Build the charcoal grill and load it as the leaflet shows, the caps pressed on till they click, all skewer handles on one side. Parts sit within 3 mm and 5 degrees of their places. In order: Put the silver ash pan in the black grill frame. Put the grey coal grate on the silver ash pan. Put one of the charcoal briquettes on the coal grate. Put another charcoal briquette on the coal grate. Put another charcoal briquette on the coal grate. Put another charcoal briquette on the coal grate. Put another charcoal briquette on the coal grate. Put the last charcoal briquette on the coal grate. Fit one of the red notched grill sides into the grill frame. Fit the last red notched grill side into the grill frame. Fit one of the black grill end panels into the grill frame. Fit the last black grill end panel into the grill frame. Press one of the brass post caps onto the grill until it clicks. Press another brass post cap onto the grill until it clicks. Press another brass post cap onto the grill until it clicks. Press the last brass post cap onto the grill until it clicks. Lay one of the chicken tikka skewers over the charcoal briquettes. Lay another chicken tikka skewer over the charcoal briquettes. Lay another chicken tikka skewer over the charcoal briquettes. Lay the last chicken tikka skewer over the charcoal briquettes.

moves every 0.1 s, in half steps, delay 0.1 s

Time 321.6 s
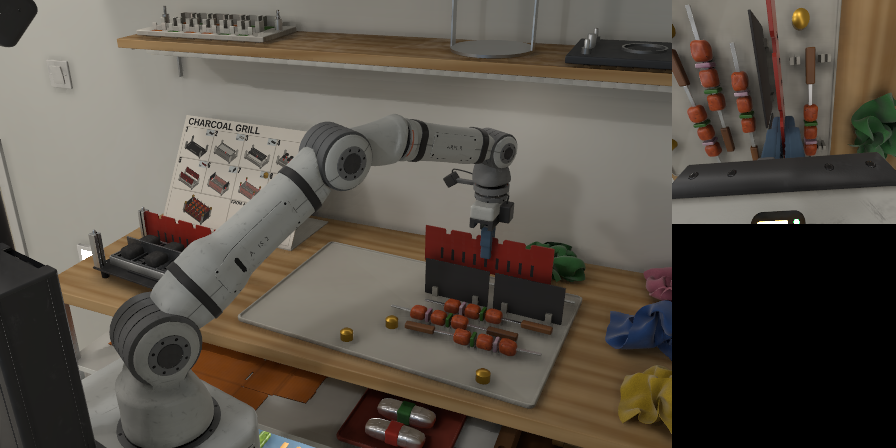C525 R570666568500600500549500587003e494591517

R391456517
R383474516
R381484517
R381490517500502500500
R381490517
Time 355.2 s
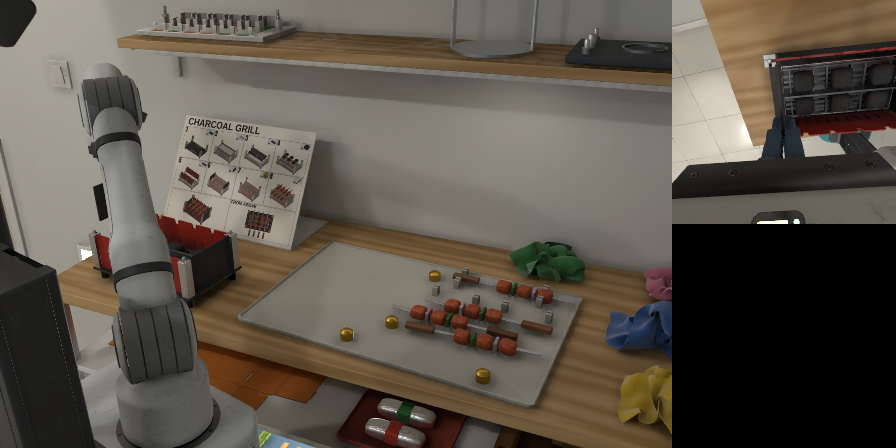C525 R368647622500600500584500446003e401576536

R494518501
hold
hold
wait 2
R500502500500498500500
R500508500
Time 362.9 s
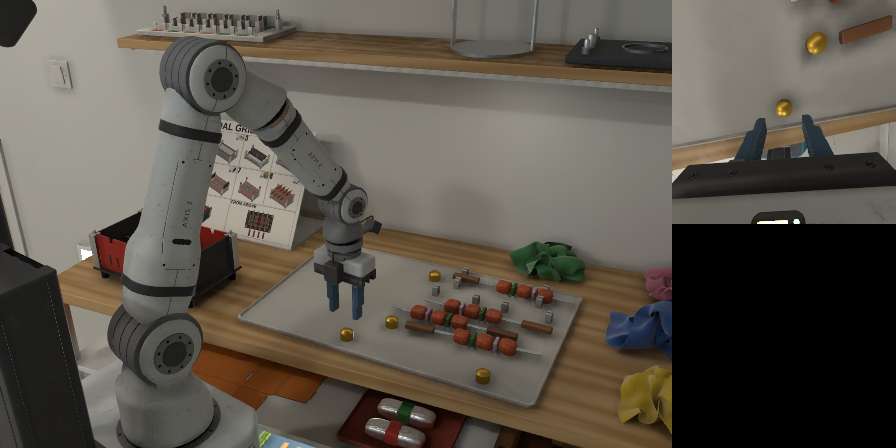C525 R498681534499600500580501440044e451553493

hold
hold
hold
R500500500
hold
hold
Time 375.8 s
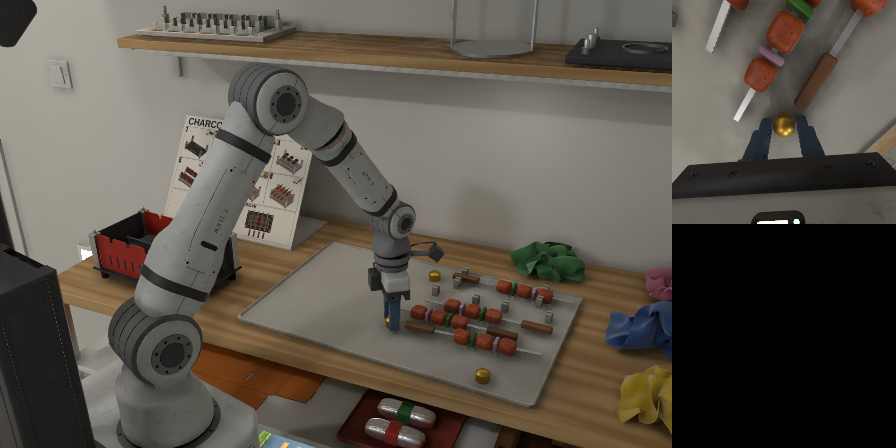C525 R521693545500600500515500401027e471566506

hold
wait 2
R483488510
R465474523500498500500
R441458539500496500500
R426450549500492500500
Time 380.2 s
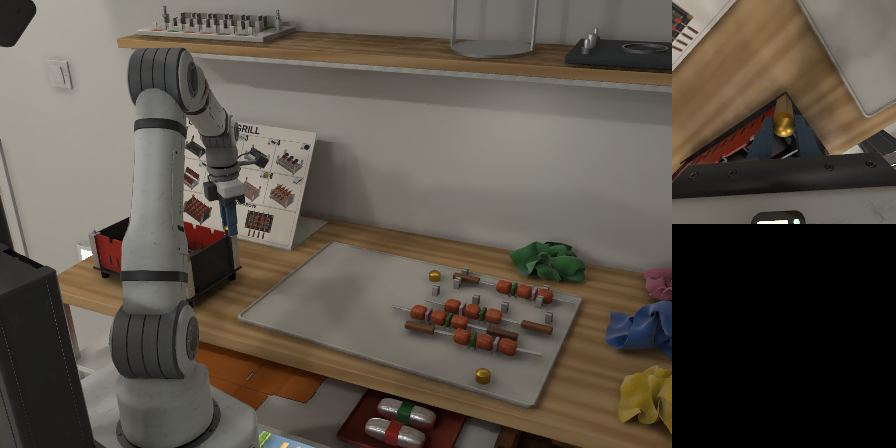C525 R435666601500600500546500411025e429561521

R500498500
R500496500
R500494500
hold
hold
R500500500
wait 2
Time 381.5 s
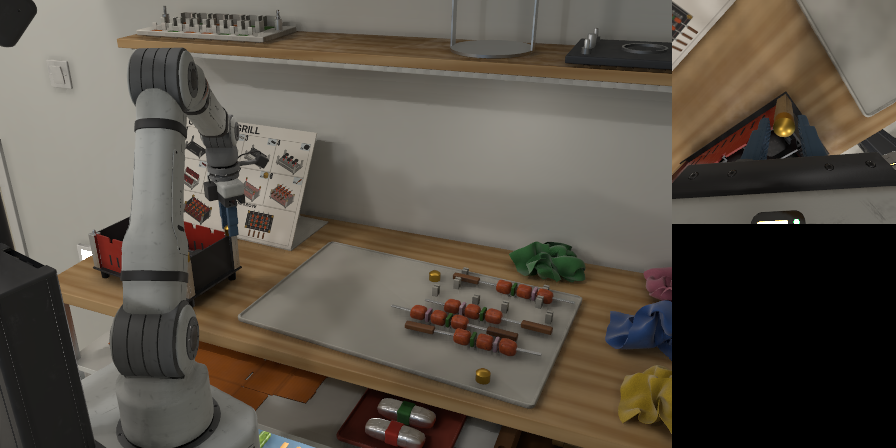C525 R435666601500600500547500411038e429561521

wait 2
R504474499
R512450498500500500506
R540442496500498500500
R572456494500496500500
R602482492500496500500
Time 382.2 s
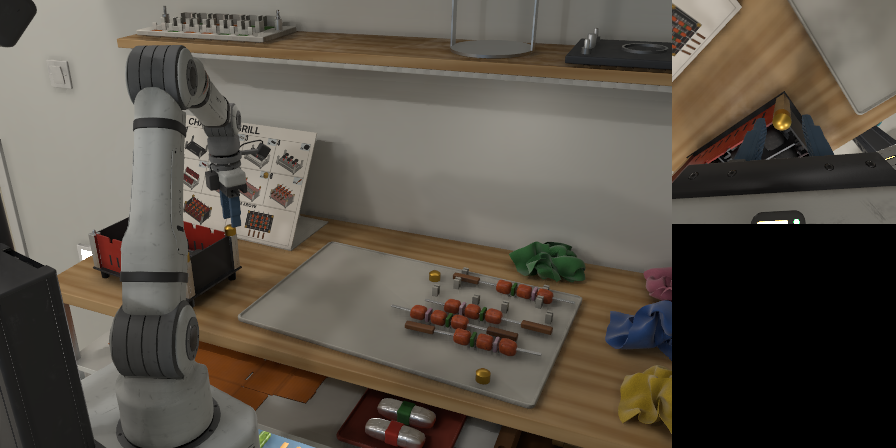C525 R438658601500600500547500412044e430559518

R614502490500496500500
R617518488500494500500
R620524489500494500500
R620526489500494498500
R618526490500494498500
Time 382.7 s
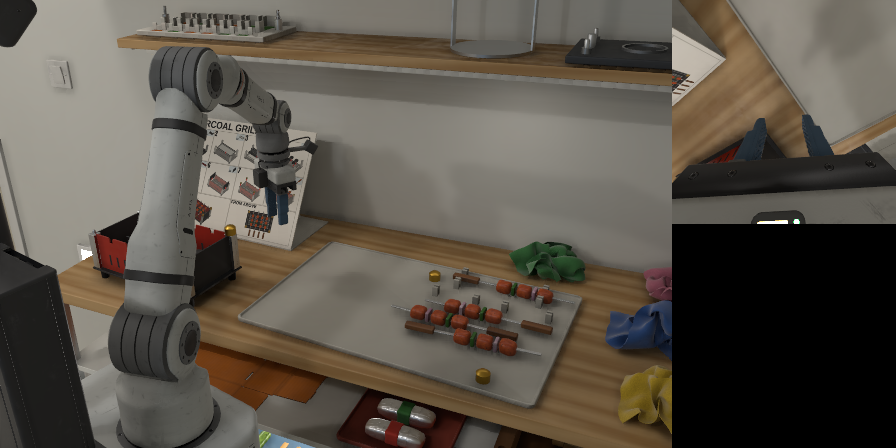C525 R465658598499600500551501414044e441560518

R617526488500494498500
R618526490500494500500
R618526490500494500500
R618528490
R617528488500496498500
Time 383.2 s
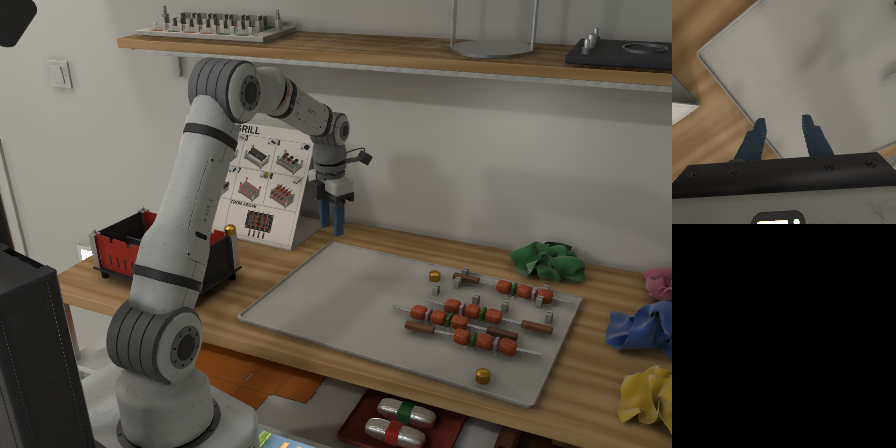C525 R495665596499600500555501417044e455567523

R617528488500494498500
R616528490500494498500
R616530490500494498500
R616532490500494498500
R614532490500494498500
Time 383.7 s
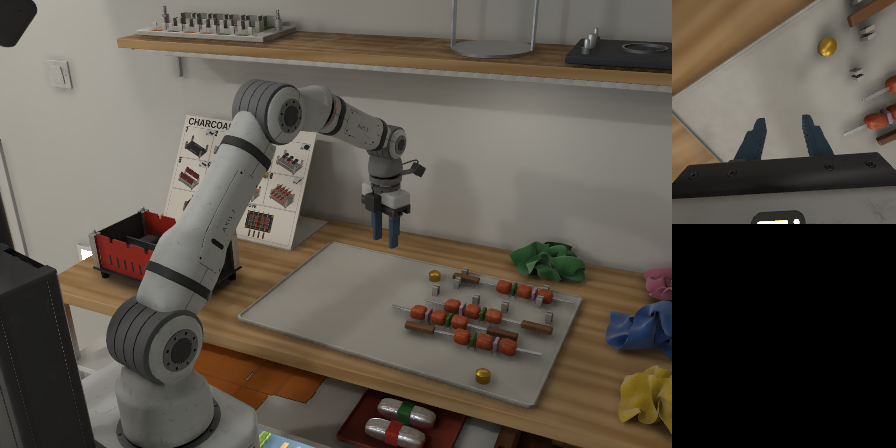C525 R524672593499600500559500419044e471578527

R598530490500496500500
R578530493
R554528495
R536526497502498498500
R518516498
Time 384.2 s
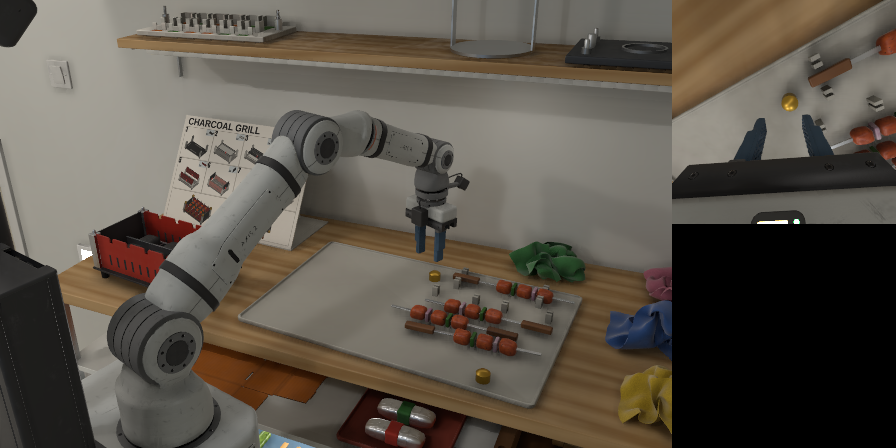C525 R547680591499600500562501421044e485592530

hold
R500500500
hold
hold
R500510500
R498524500
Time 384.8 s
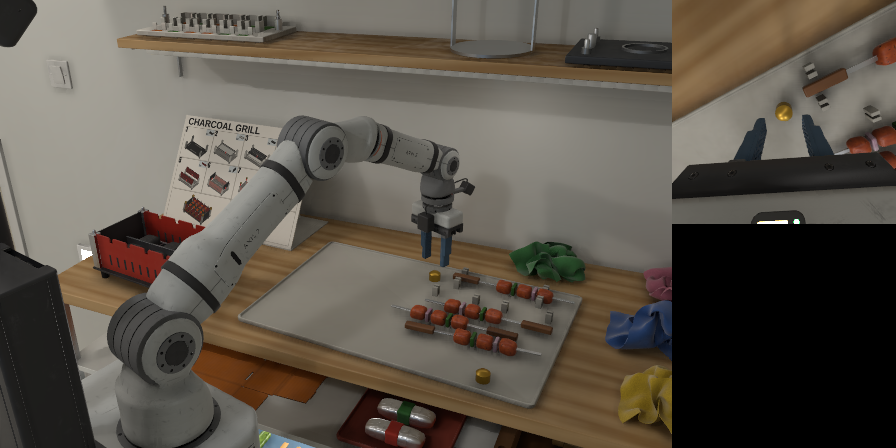C525 R549682591500600500562501422044e486593530

R498538498
R498542500
R500538500
R500530500
hold
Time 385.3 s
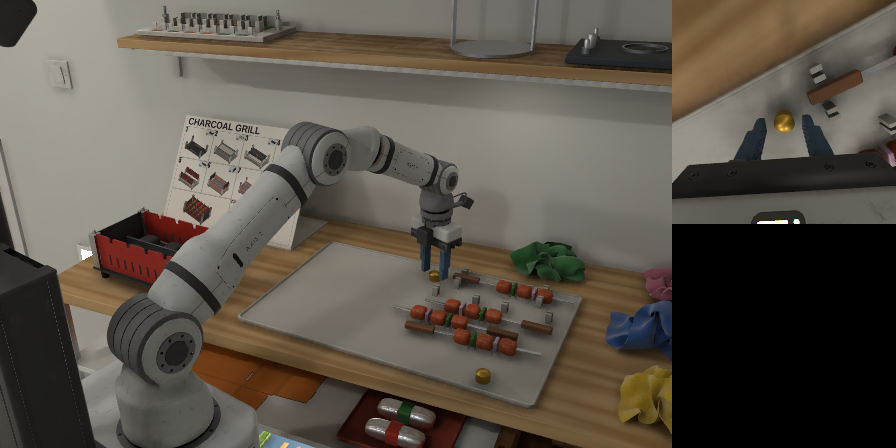C525 R549691591499600500562501422044e487597531

R500504498
hold
R500500500500500500469
hold
hold
hold
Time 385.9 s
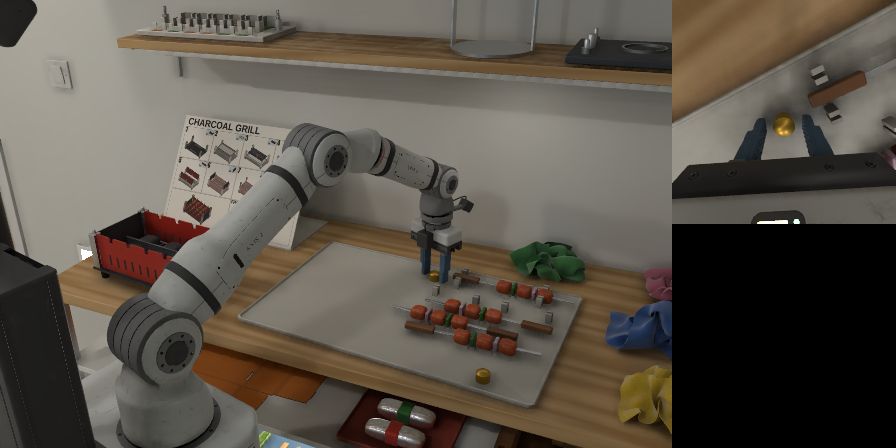C525 R549693591500600500562501422040e488597532

hold
hold
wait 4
R480488505
R457478512
R426468520
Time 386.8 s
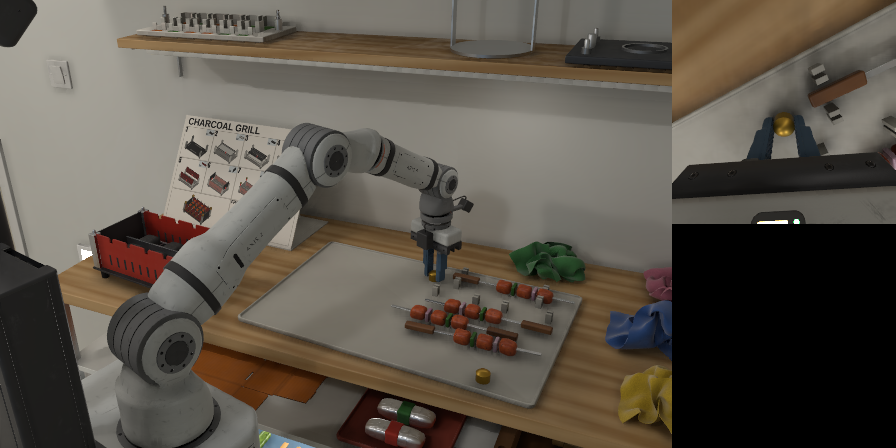C525 R548692591499600500562501422025e487597532

R407470525
R393472531500498500500
R387476532
R387478532
R387478530500498502500
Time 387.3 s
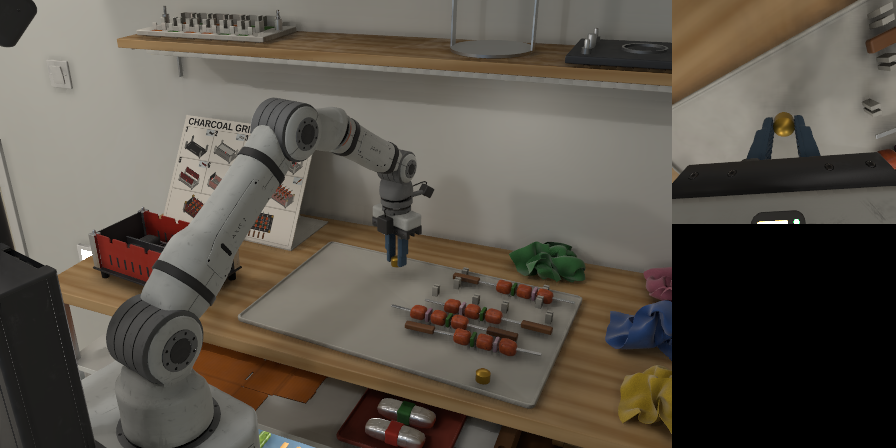C525 R525685598500600500563500422025e474585533

R387478530
R387478530
R387478532
R387478532500498500500
R387478532
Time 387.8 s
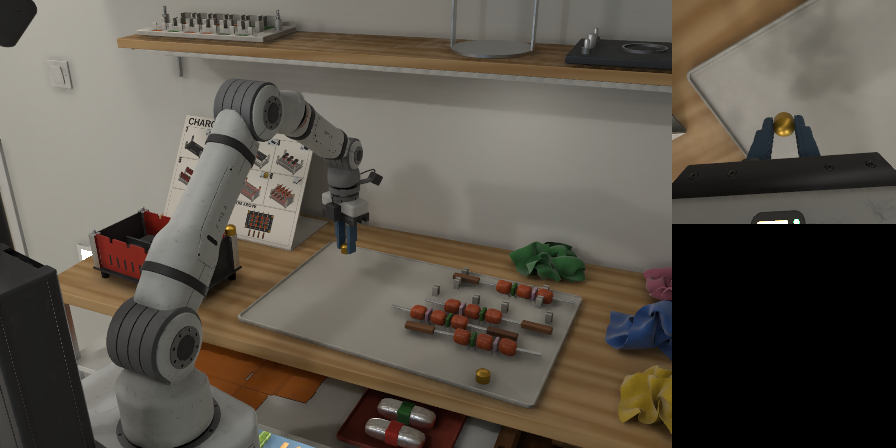C525 R497680605500600500563500423025e459577534

R387478530
R387478530498498502500
R387480530
R387480532500498502500
R387480532
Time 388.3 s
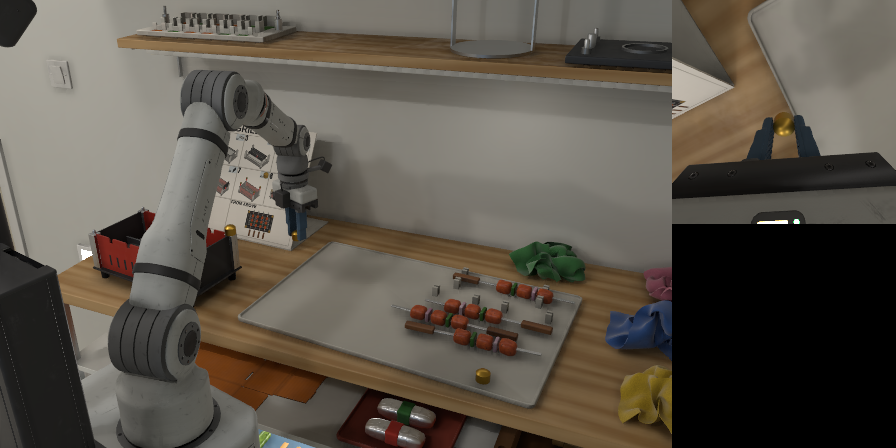C525 R468675613500600500565500424025e445573535

R387478530
R387478530500498500500
R387478532
R387480532
R387480532500498502500
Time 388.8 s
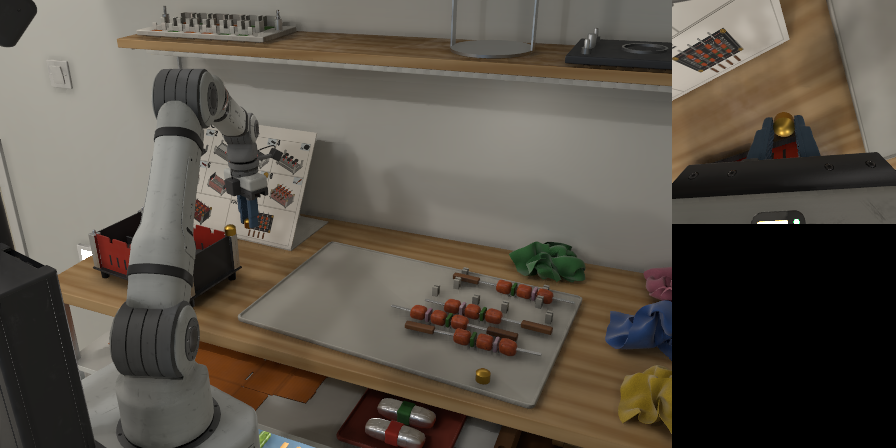C525 R440670621500600500566500425025e432573537

R387480530
R387480530
R387480530500498500500
R387480530
R387480530
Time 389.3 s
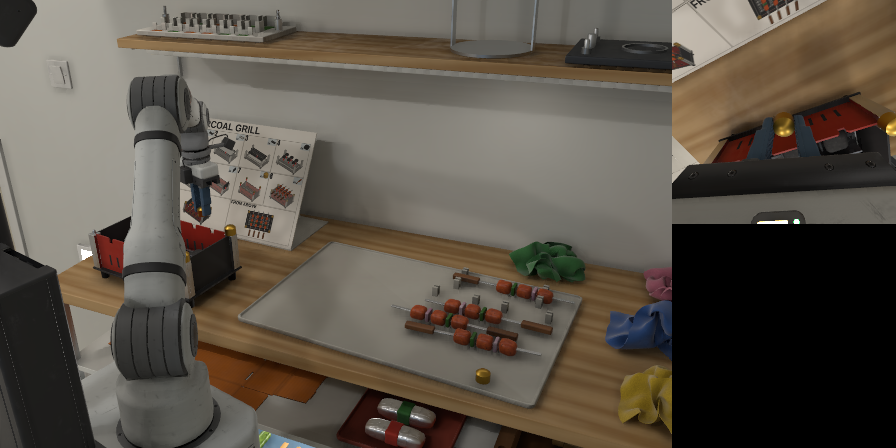C525 R412665629500600500567500425025e419577541

R387482530
R391484529500498502500
R405490525
R424496521
R444504516
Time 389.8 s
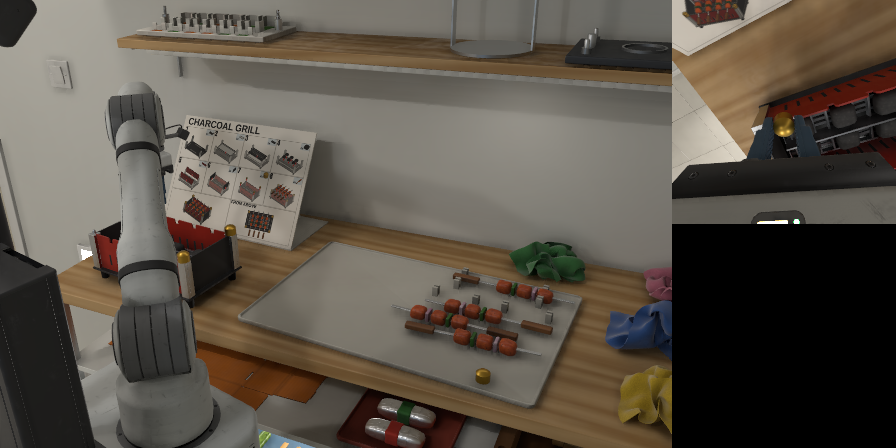C525 R385660636500600499568500426025e407586548

R459510512
R477508505
hold
hold
hold
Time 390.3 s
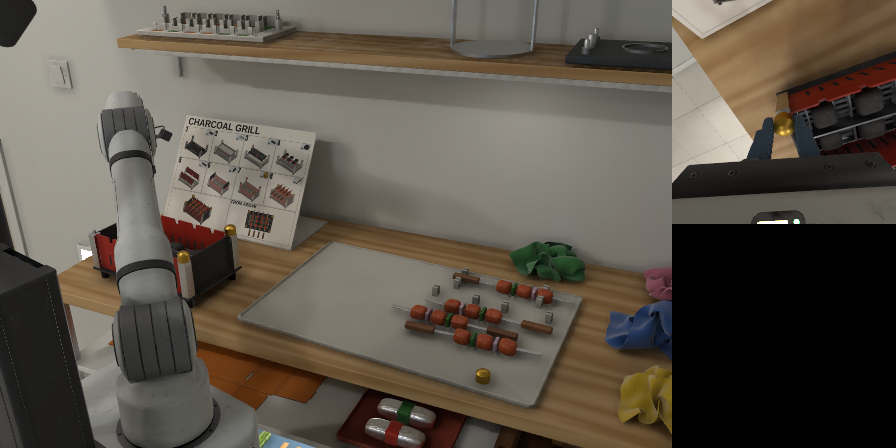C525 R375662639500600499568500426025e402592550

hold
R502500500
R502504500
R500508500
R500512500
R500512500
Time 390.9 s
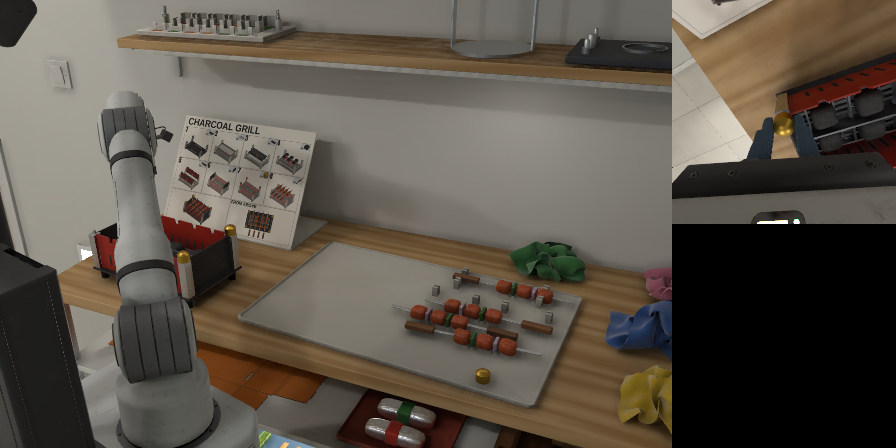C525 R376663639499600499568500426025e402592551

R500512500
R500510500
R500510500
R500510500
R500512500500500498500
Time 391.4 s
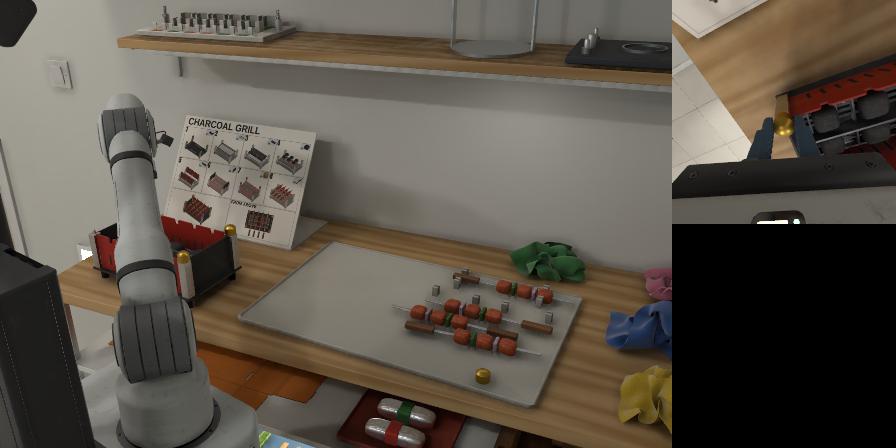C525 R376665639499600500568500426025e402592551

R500516500
hold
hold
R500506500
R500500500
R500496500
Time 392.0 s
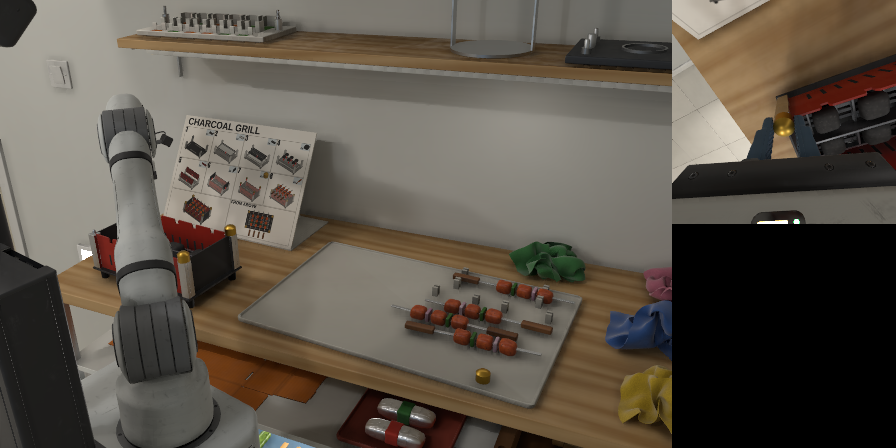C525 R376665639500600500568500426025e402592551

hold
hold
R500496500500500500514
R500496500500500500513
hold
hold
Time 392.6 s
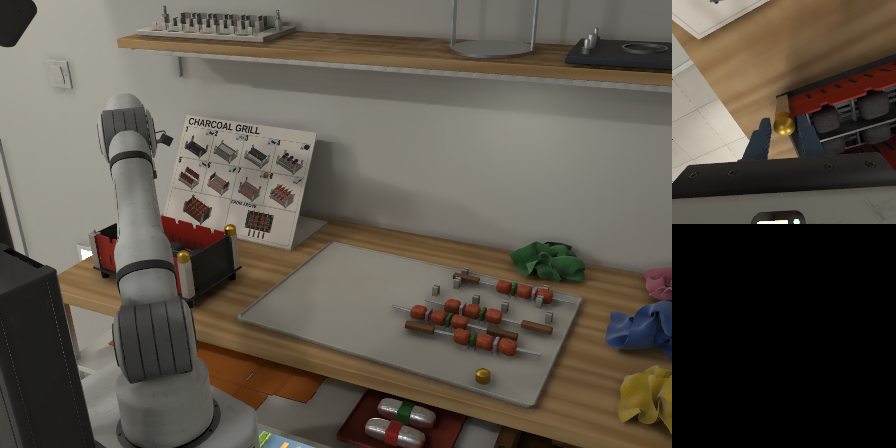C525 R376665639500600500567500426036e402592551

hold
hold
R504478497
R511456492500500500506
R535442475
R560450453
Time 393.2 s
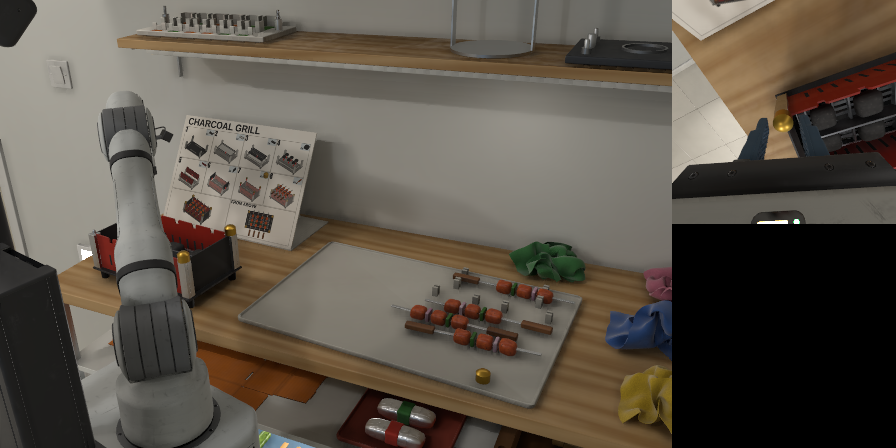C525 R377661638500600500567500426038e402591550

R580462438500498500500
R587476431
R591490431500496500500
R593496430
R593500428
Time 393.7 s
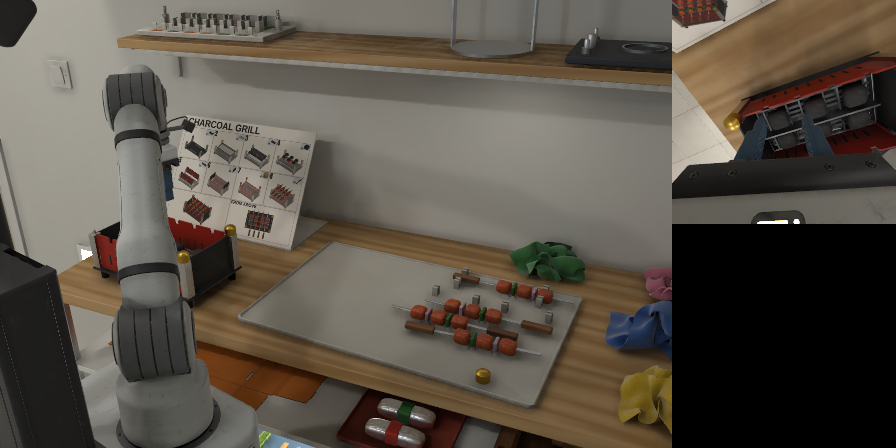C525 R395653624500600500569500427044e413572535

R591502429498498498500
R591506429498496498500
R593506430500496500500
R593508430500496500500
R593508428
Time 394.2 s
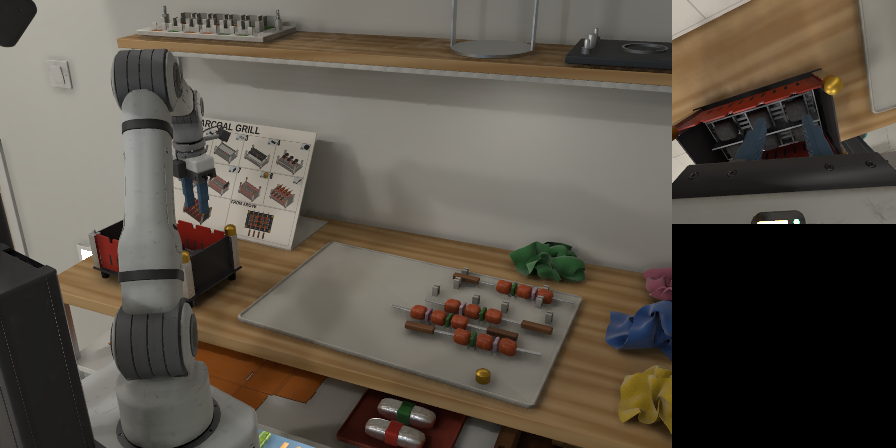C525 R419654606500600500570500429044e423560520

R591510429498496498500
R593510430
R593510430
R593512428500498500500
R591512429500496500500
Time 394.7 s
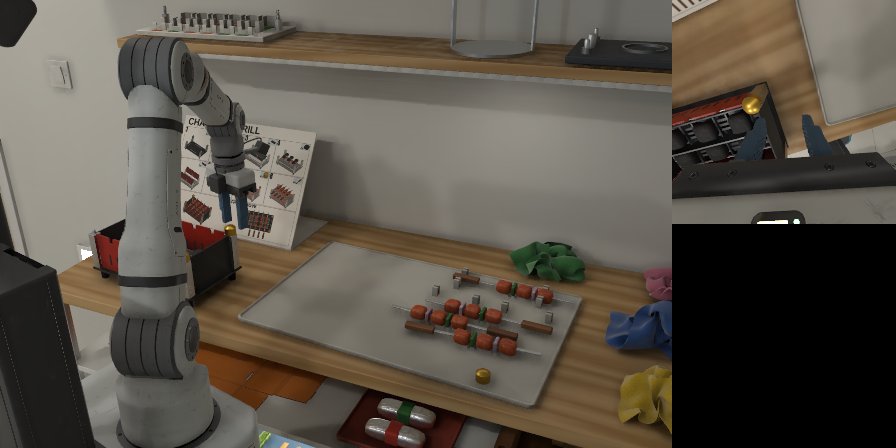C525 R442657588499600500572500431044e431554507

R591512429
R591514431500496498500
R593516430
R593516430500496498500
R593516430
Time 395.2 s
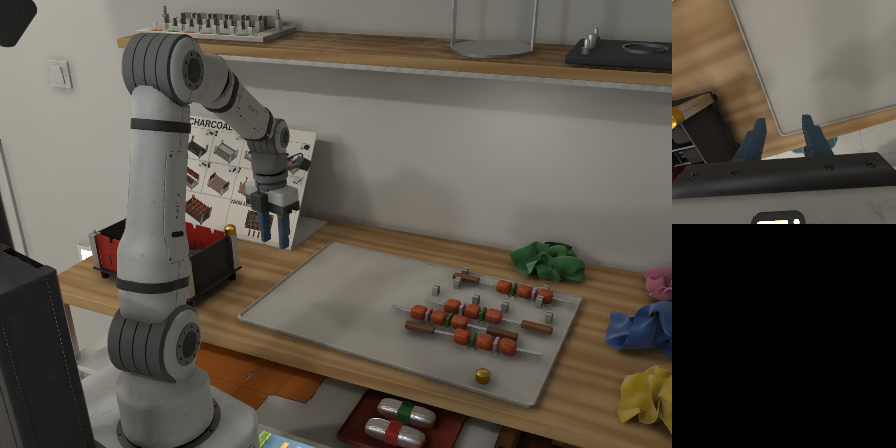C525 R465660570499600501574501433044e436552498

R593516428498498498500
R593516428498498498500
R593516430500496498500
R593518430
R593518428498496498500
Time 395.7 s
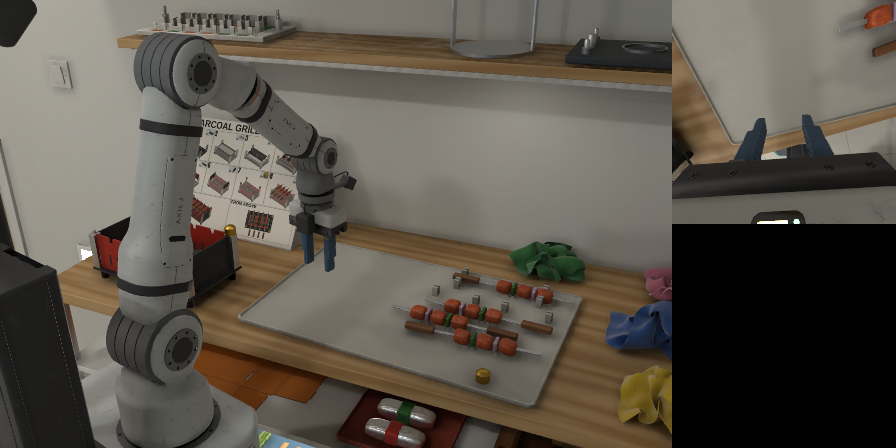C525 R488664553499600501576501435044e443551493

R593518430
R593518430
R593520430500498500500
R593518430500496500500
R593520430
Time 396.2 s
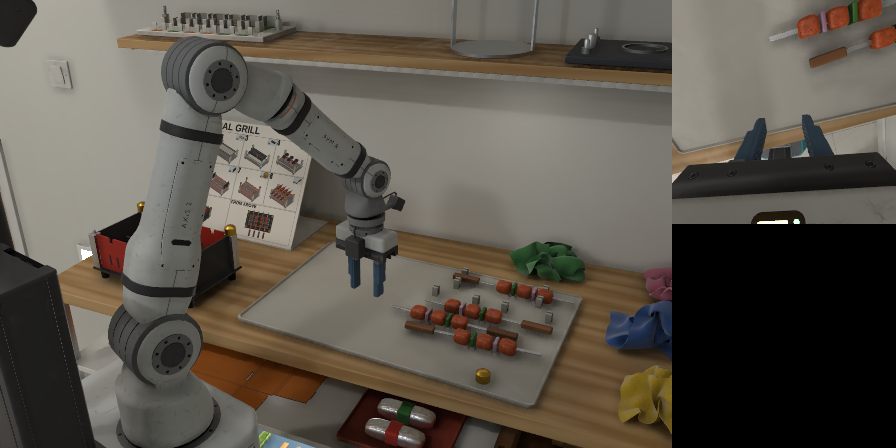C525 R511669535499600501577501437044e453553491

R593520430500496498500
R593520430
R595520430498496498500
R593522430
R593524430
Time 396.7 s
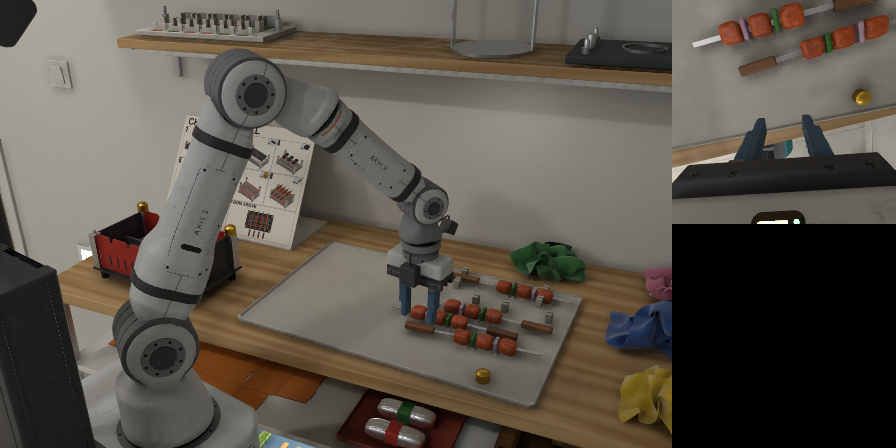C525 R534674518499600501579501439044e467558489

R590524433500498498500
R577524443
R562522455
R544522468
R531522477
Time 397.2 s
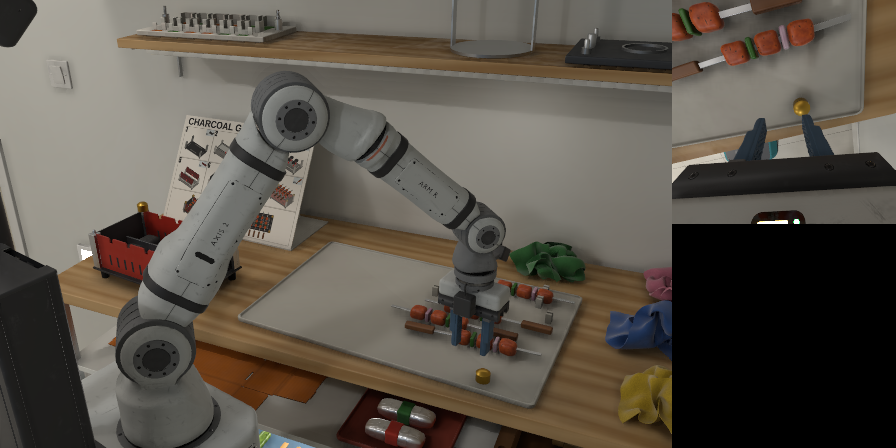C525 R554680503499600501580501440044e482566485

R516514488
hold
hold
hold
hold
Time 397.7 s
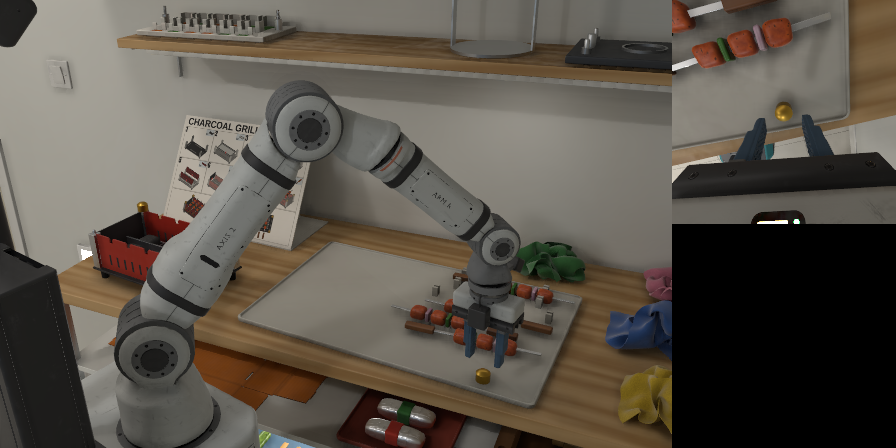C525 R558683499500600501580500440044e486568484

R500510500
R500524500
R500536500
R500542502
R500538500
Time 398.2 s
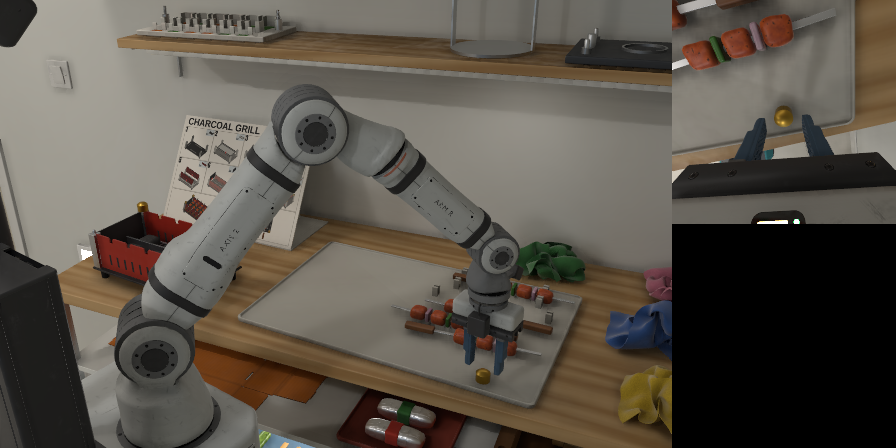C525 R558688499500600500580500440044e488570484

R500528500
R500514500
hold
R500500500
R500500500500500500469
hold
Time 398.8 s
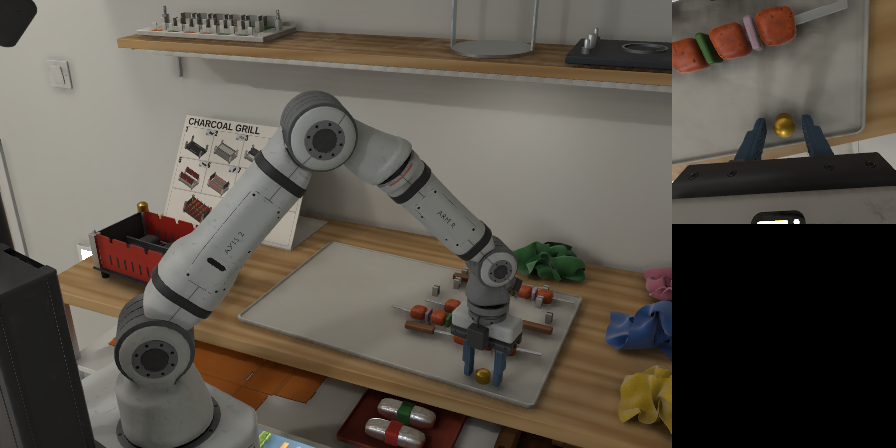C525 R558693500500600500580500440044e491572485

hold
hold
hold
hold
hold
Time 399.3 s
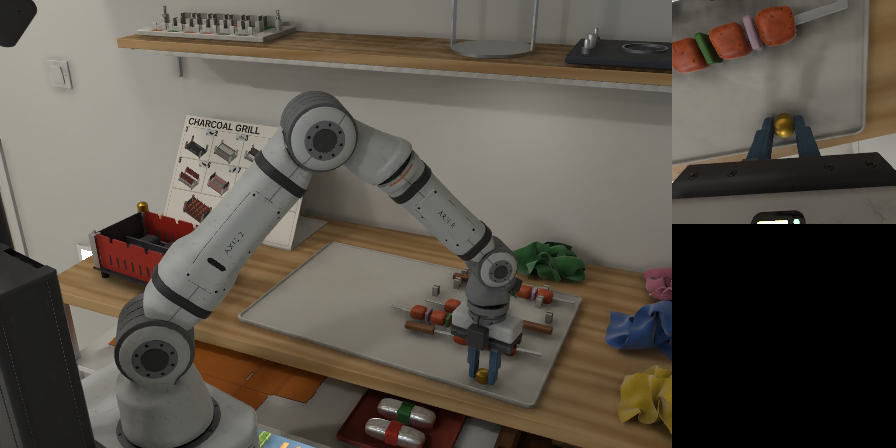C525 R558693500500600500580500440025e491572485

hold
R483486508
R462472519
R434462535
R413464544
R400466552
R394468553
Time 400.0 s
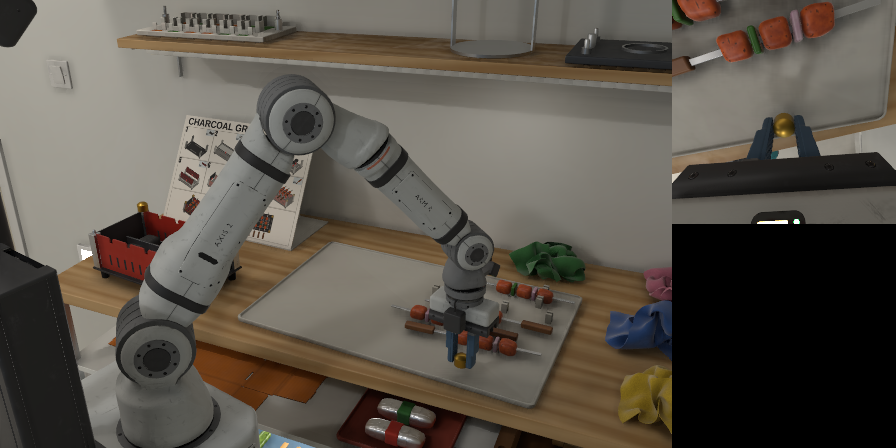C525 R547687506500600500580500440025e481565487

R395470555500498502500
R395474555
R395474555
R393474555
R393474557500498502500
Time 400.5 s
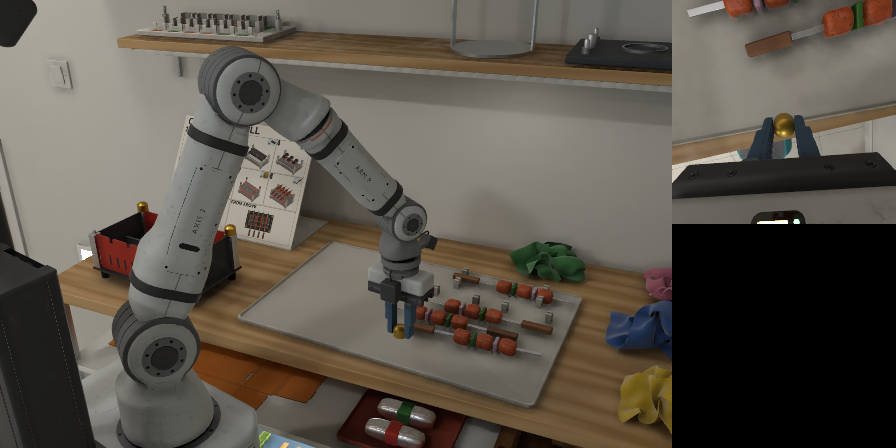C525 R520680519500600500581500441025e462556489

R395474557
R395474557
R395474557
R395474557502498502500
R395474559
